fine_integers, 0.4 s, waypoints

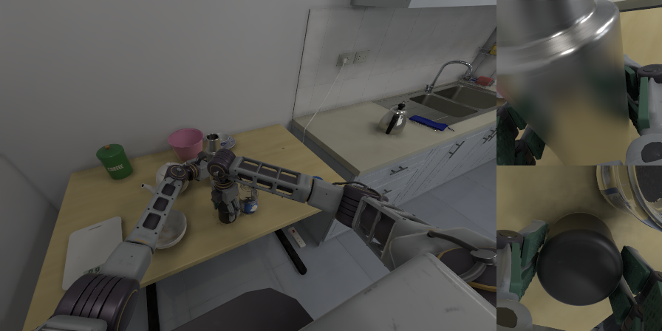R 568 -156 894, 1 1 -100, -91 -43 -1, 71. L 785 -194 959, 51 -80 -31, -84 -54 0, 73. Camera 105 -37 1528, 69 -31 -66, -41 -91 0
56820,-15623,89424,-26435,16789,-72,7134,78492,-19425,95898,19049,-10378,13756,7295

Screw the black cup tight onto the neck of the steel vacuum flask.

56650,-14896,99261,-26495,16649,-173,5433,78450,-19450,95933,19039,-10389,13769,5764
